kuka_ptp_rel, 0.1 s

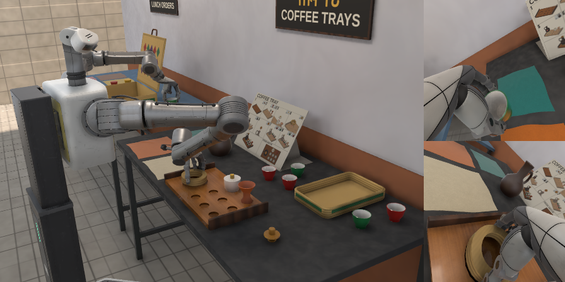R joints 80 53 -120 136 5 -55 102, 458 -74 51, 0 0 -100, 81 58 0, 104, tips 9 -11 132, 25 108 136, 7 110 135, -11 107 132. L joints 70 88 -68 98 -106 58 -134, 638 427 243, 1 0 -100, -98 -21 -1, 49, tips 13 -17 134, 26 -82 135, 6 -83 135, -11 -47 60. Torso joints 724. Base. Camera -334 -1502 828, 50 79 -36, 84 -54 -4

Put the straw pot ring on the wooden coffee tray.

R: PTP_REL {A1 -0.11, A2 0.04, A3 0.01, A4 -0.20, A5 -0.07, A6 0.18, A7 -0.06}
R: GRIP(89.2)
L: GRIP(34.6)
